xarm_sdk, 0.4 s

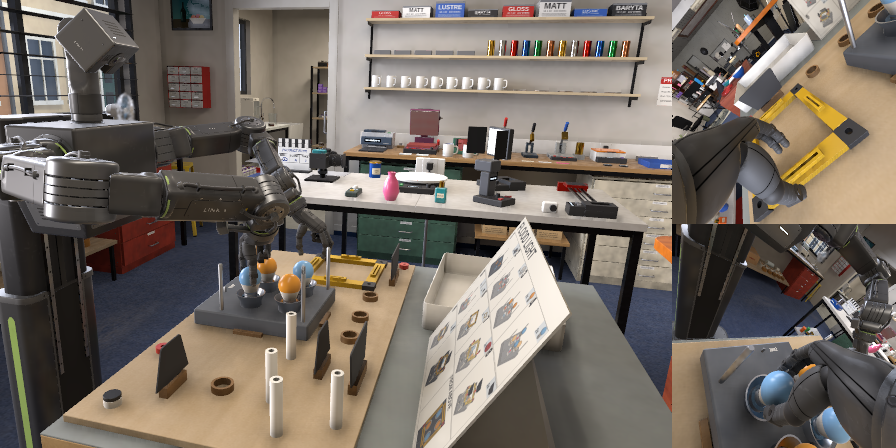R 466 -75 109, 0 0 -100, -56 83 0, 40, tips 12 12 105, 20 65 105, 5 65 106, -9 34 55, -18 32 50. L 499 254 58, 0 0 -100, -100 2 0, 50, tips 12 -8 104, 20 -70 105, 5 -70 105, -8 -34 56, -18 -32 50. Base. Camera 859 -964 476, -23 94 -26, 97 25 3
right.set_servo_cartesian([466.2, -74.9, 109.1, 179.8, 0.0, -146.0])
right.set_gripper_position(427)
right.move_thumb(12.2, 12.1, 104.6)
right.move_index(20.3, 65.1, 105.5)
right.move_middle(4.8, 65.1, 105.6)
right.move_ring(-8.5, 34.2, 55.3)
right.move_little(-17.5, 32.4, 49.6)
left.set_servo_cartesian([498.6, 254.4, 57.7, -180.0, 0.0, -90.9])
left.set_gripper_position(525)
left.move_thumb(12.4, -8.1, 104.4)
left.move_index(20.2, -70.4, 105.3)
left.move_middle(5.4, -70.4, 105.2)
left.move_ring(-8.1, -33.7, 55.6)
left.move_little(-17.9, -32.5, 49.9)
base.move(0.0, 0.0, 0.0)

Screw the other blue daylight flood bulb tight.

right.set_servo_cartesian([466.0, -75.3, 108.3, 180.2, 0.2, -168.0])
right.set_gripper_position(251)
right.move_thumb(13.9, 24.0, 102.6)
right.move_index(19.4, 60.2, 104.5)
right.move_middle(4.8, 60.3, 103.7)
right.move_ring(-8.5, 34.2, 53.4)
right.move_little(-17.5, 33.4, 47.6)
left.set_servo_cartesian([498.5, 254.6, 57.8, -180.0, 0.0, -90.9])
left.set_gripper_position(522)
left.move_thumb(12.5, -7.9, 104.6)
left.move_index(20.2, -70.3, 105.3)
left.move_middle(5.4, -70.2, 105.2)
left.move_ring(-8.4, -34.0, 54.8)
left.move_little(-17.7, -32.5, 50.0)
base.move(0.1, 0.0, 0.0)
